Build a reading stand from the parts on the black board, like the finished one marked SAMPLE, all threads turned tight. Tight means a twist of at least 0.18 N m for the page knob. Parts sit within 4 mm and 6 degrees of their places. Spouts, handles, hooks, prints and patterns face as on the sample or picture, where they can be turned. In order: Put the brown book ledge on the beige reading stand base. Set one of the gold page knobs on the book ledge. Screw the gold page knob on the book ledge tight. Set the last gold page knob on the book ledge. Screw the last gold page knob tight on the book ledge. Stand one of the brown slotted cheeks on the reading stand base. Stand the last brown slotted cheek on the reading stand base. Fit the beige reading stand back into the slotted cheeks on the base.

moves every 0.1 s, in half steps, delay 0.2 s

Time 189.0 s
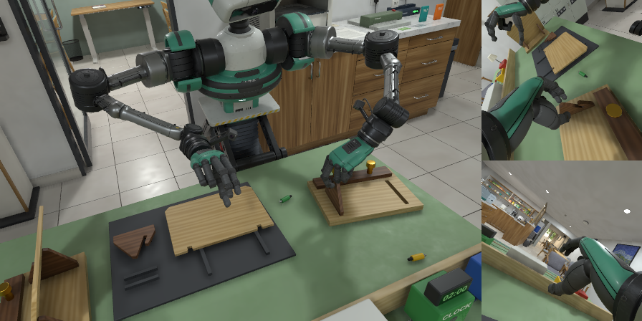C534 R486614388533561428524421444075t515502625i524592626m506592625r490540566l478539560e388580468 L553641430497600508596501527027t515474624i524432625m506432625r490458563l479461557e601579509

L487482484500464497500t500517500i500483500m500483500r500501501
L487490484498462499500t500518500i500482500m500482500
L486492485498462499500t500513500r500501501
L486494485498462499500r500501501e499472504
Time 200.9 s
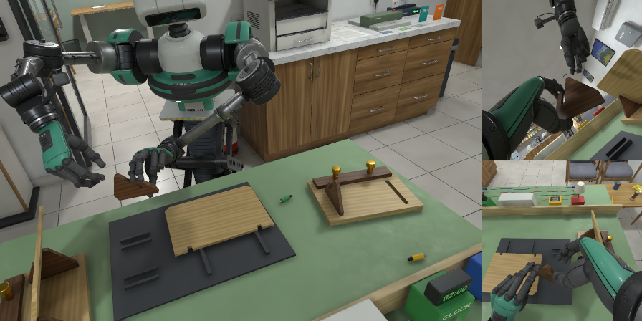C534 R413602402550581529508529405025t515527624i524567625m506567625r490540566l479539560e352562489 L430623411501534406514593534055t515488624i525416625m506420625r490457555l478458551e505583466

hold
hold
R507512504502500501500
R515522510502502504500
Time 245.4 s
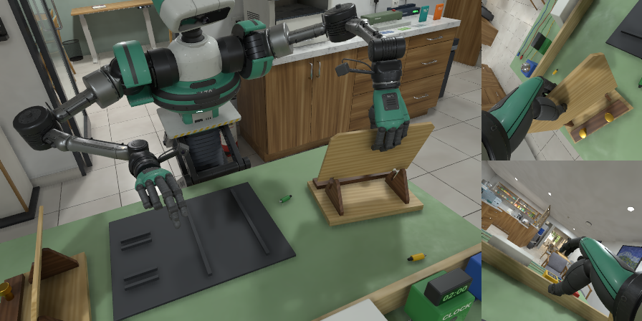C534 R460614373538561431529421446075t515502625i524592625m506592626r490540566l479539559e354597450 L574615432500594535494465594003t515453623i521435625m504436625r487437621l472438609e573561522

L501516490
L500514497
L499510502501500498500
L499506502
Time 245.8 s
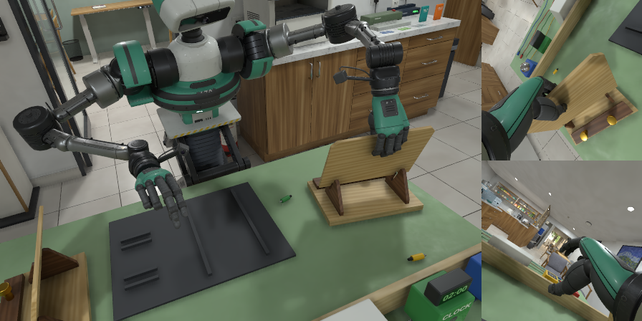C534 R460614373538561431529421446075t515502625i524592625m506592626r490540566l479539559e354597450 L574617430503593536492465593003t515453623i521435625m504436625r487437621l472438609e572562520

hold
hold
hold
L500496503497502500500
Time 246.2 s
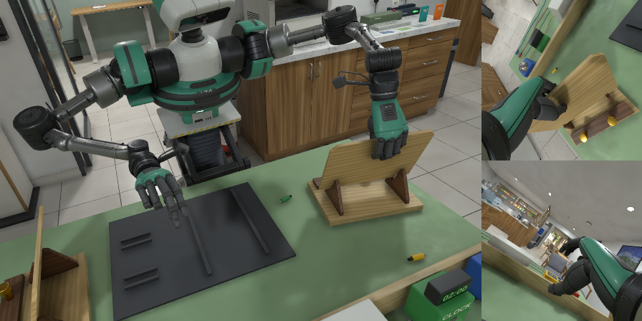C534 R460614373538561431529421446075t515502625i524592625m506592626r490540566l479539559e354597450 L574620430503593536491464593003t515454623i521435625m504436625r487437621l472438609e572562519

L500496503494502500500
hold
hold
hold
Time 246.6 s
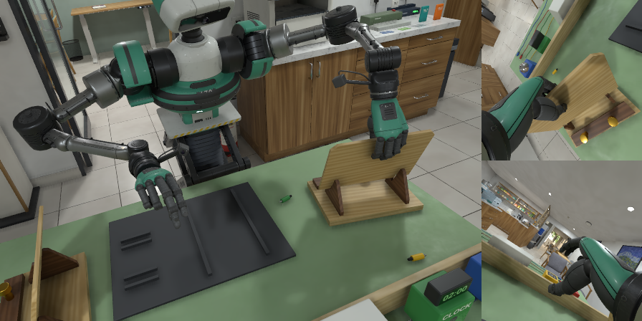C534 R460614373538561431529421446075t515502625i524592625m506592626r490540566l479539559e354597450 L574620430504594534493466594003t515453623i521435625m504436625r487437621l472438609e573562520

L499502502
L499508504
L499512507t501484493m500505498r500502499
L500512506
L499512504502500501500
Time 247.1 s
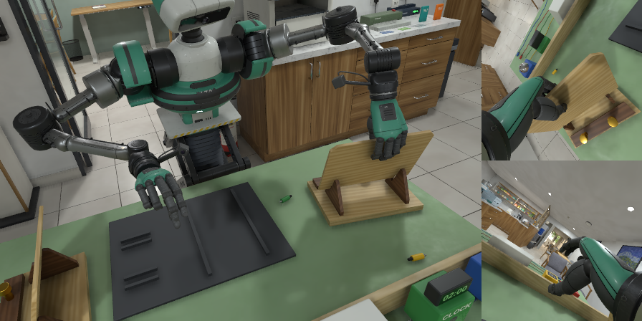C534 R460614373538561431529421446075t515502625i524592625m506592626r490540566l479539559e354597450 L574621430503594534492466594003t515453623i521435625m504436625r487437621l472438609e573563521

L499512502504500501500
L498514499506500500500e495498488
L498514499506500500500e495498485
L498512499504500501500e496502489
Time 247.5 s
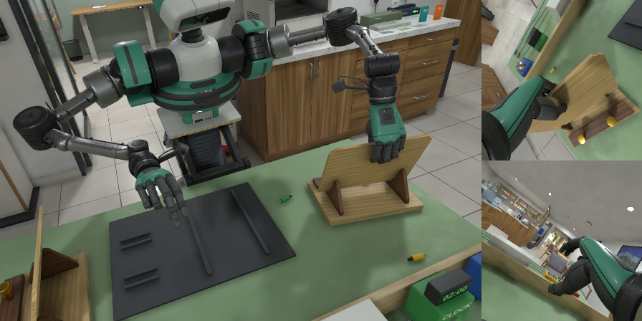C534 R460614373538561431529421446075t515502625i524592625m506592626r490540566l479539559e354597450 L574624431503594535493465593003t515454623i521435625m504436625r487437621l472438609e574564521

L500510500504500501500e496502489
L500504500
hold
L500498500
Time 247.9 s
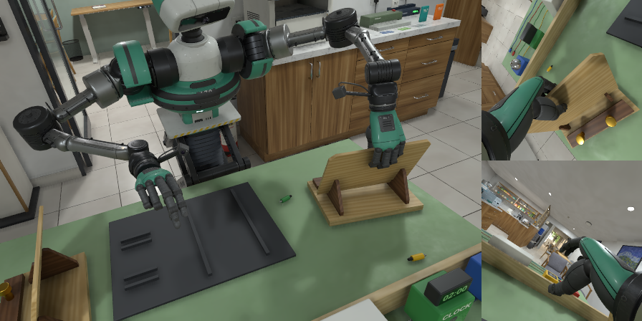C534 R460614373538561431529421446075t515502625i524592625m506592626r490540566l479539559e354597450 L574627431502592539493462592003t515454623i521435625m504436625r487437621l472438609e573564519

hold
hold
L499502502
L499506504
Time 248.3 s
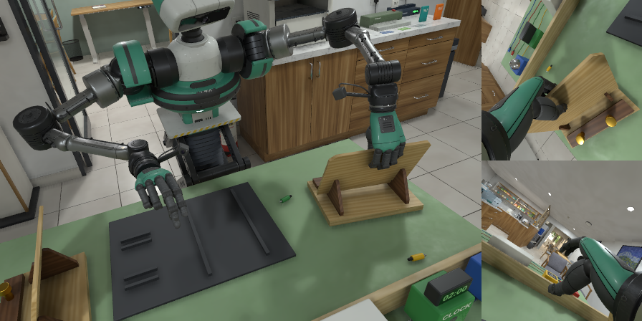C534 R460614373538561431529421446075t515502625i524592625m506592626r490540566l479539559e354597450 L574627431502592539493461592003t515454623i521435625m504436625r487437621l472438609e573564518

L499508504
L499506504
hold
L499504502
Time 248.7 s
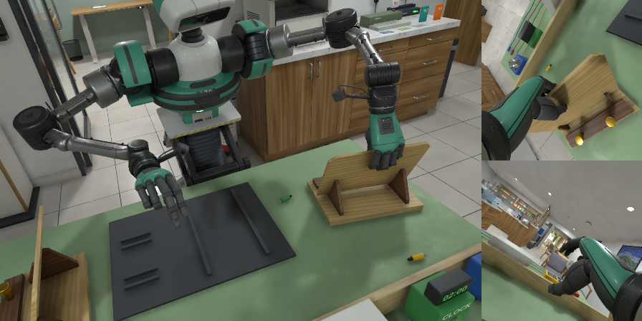C534 R460614373538561431529421446075t515502625i524592625m506592626r490540566l479539559e354597450 L574629431503592539493461592003t515454623i521436625m504436625r487437621l472438609e573565519

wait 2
Lt501488495i500509498m500504499r501501500
L499502502t500496498i500503499m500501499r500501500
L499500502t500501500i500499500m500499500r500499500l500499500
L499500502500500500500t500501500i500499500l500498500
Lt500502500i500498500m500498500r500498500l500497500
L500498500t500502500i500498500m500497500r500497500l500497500
L501496496t500508500i500494500m500494500r500494500l500495500
L502494489t500509501i500497500m500497500r500496500l500498500
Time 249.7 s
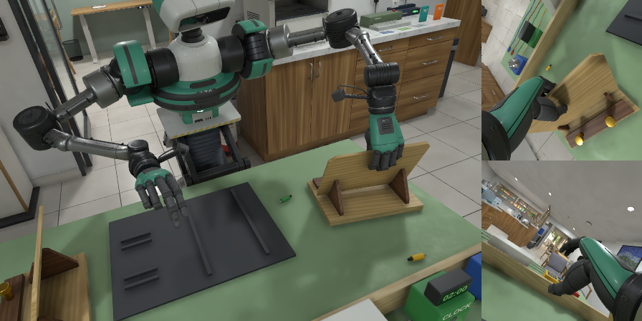C534 R460614373538561431529421446075t515502625i524592625m506592626r490540566l479539559e354597450 L574629431503592539493461592007t515456623i521434625m504435625r487436621l472436609e573565519

L502486486t500516501i500493500m500493500r500492501l500494500
L502474486t500519501i500489500m500489500r500488501l500490500
L502458483t500521500i500484500m500484500r500486501l500487500
L503448479t500516500r500488500l501489500
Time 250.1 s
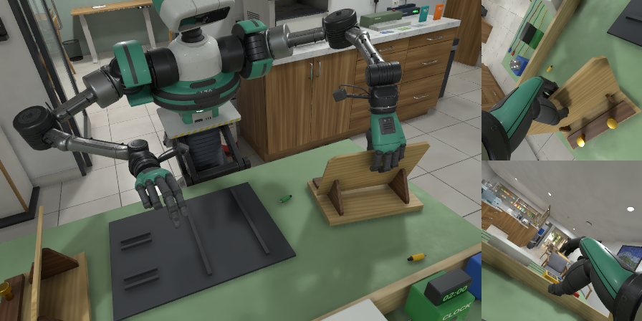C534 R460614373538561431529421446075t515502625i524592625m506592626r490540566l479539559e354597450 L574627430503592539493461592021t515465624i521429625m504429625r487430621l473432609e572564517

L504446477t500510500i500495500m500494500r500494500l500492500
L503446479i500501500m500501500r500499500e481480479
L503456484i500503500m500503500r500502500e484482481
L502470489i500504500m500504500e488488490
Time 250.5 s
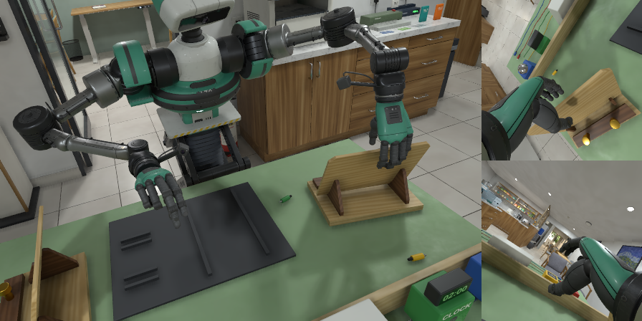C534 R460614373538561431529421446075t515502625i524592625m506592626r490540566l479539559e354597450 L575618425502592539493461592058t515486624i521414625m504414625r487415622l473418610e570562513

L502484494
hold
L500498500
hold
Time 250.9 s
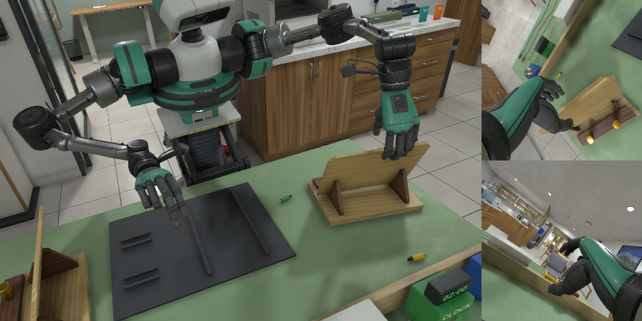C534 R459614373538561431529421446075t515502625i524592625m506592626r490540566l479539559e354597450 L576611422503592539493462592056t515488624i521418626m504418625r487417622l473416610e567559510

L499498502497500500500t500503500i500497500m500497500r500498500l500497500
L505490510489498498500t500509500i500491500m500491500r500492500l500492498
L511482518478494494500t500510500i500490500m500490500r500491500l500491498
L515474526470492492500t500507500i500493500
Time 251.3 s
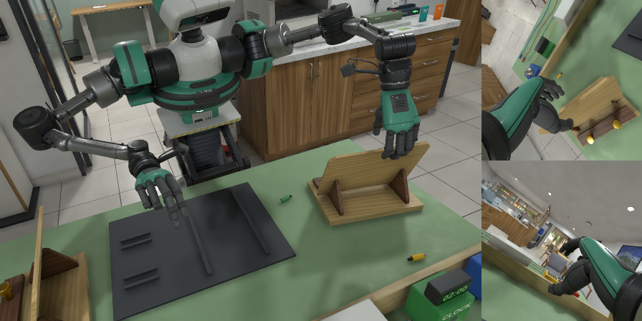C534 R460614373538561431529421446075t515502625i524592625m506592626r490540566l479539559e354597450 L576611423503593537493463593058t515490624i521417626m504417625r487416622l472414610e567559510

L515472529466492494500
L515470529464492493500
L515472529464492493500
L515474529464492493500
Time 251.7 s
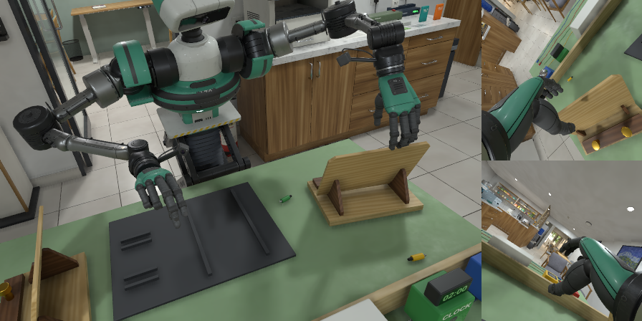C534 R460614373538561431529421446075t515502625i524592625m506592626r490540566l479539559e354597450 L578606426505598519487482597075t515498624i521408626m504408625r487408622l472406607e573559525

L516474530464492493500
L516472530464492493500
L515472529464492493500
L515474529464492493500
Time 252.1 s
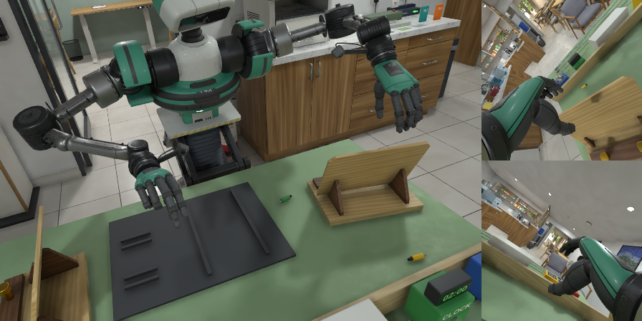C534 R460614373538561431529421446075t515502625i524592625m506592626r490540566l479539559e354597450 L582600432511599489480513597075t515498624i521408626m504408625r487408622l472406607e578565543

L515474529463492491500
L515474529463492491500
L515476529465492491500
L516476527465492491500
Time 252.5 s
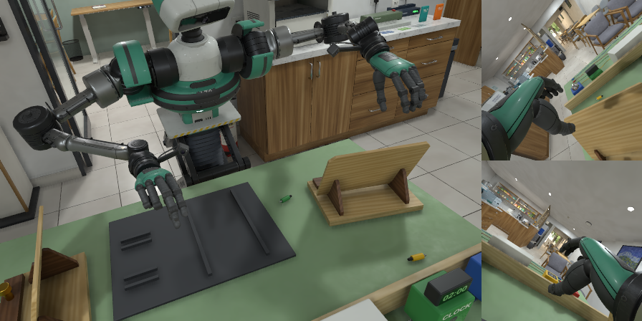C534 R460614373538561431529421446075t515502625i524592625m506592626r490540566l479539559e354597450 L585594436517593467476537590075t515498624i521408626m504408625r487408622l472406607e578573558

L516478527464492493500
L516478527464492493500
L516478527464492493500e479540540
L514480523470494492500e482540532
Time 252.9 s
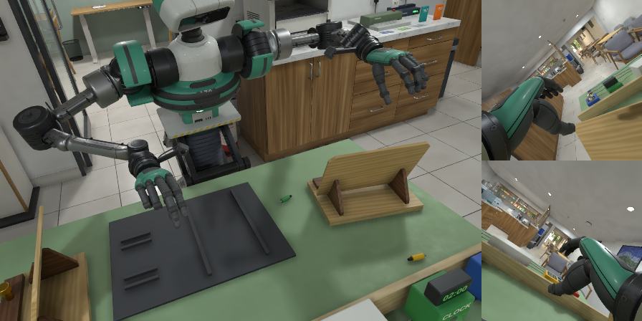C534 R460614373538561431529421446075t515502625i524592625m506592626r490540566l479539559e354597450 L589588441525579445474561575075t515498624i521408626m504408625r487408622l472406607e575582570

L510484516476496495500e487526521
L505492510487498497500e492514512
L502498504496498499500
hold
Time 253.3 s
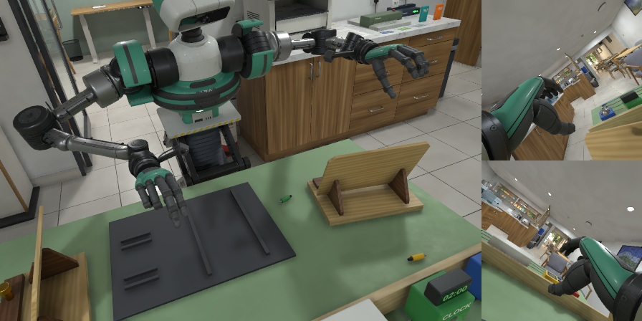C534 R460614374538561431529421446075t515502625i524592625m506592626r490540566l479539559e354597450 L592583445531564429474577558075t515498624i521408626m504408625r487408622l472406607e572589577

hold
hold
hold
hold
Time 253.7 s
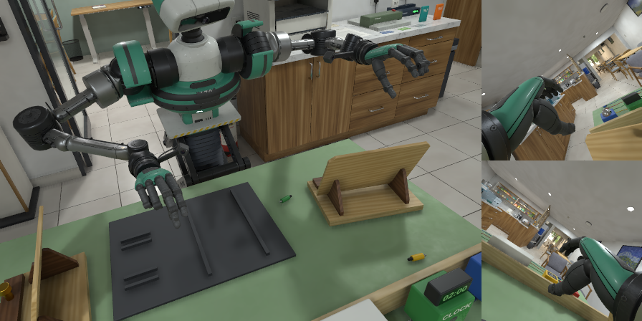C534 R460614373538561431529421446075t515502625i524592625m506592626r490540566l479539559e354597450 L592583446532562428474578556075t515498624i521408626m504408625r487408622l472406607e572590578

hold
hold
hold
hold
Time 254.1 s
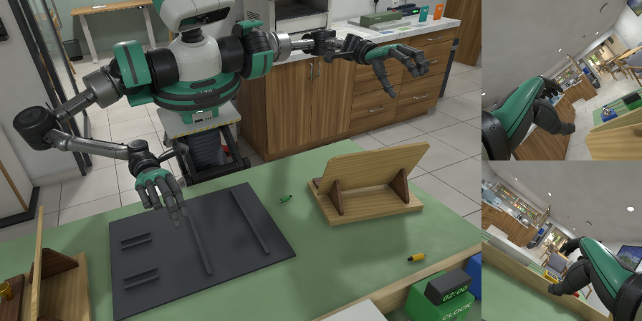C534 R460614373538561431529421446075t515502625i524592625m506592626r490540566l479539559e354597450 L592583446532562428474578556075t515498624i521408626m504408625r487408622l472406607e572590578

hold
hold
hold
hold
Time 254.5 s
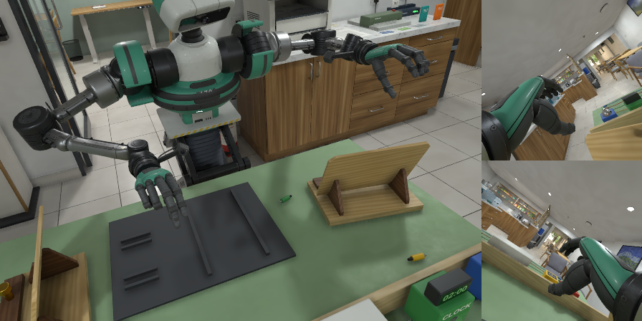C534 R460614373538561431529421446075t515502625i524592625m506592626r490540566l479539559e354597450 L592583446532562428474578556075t515498624i521408626m504408625r487408622l472406607e572590578

done
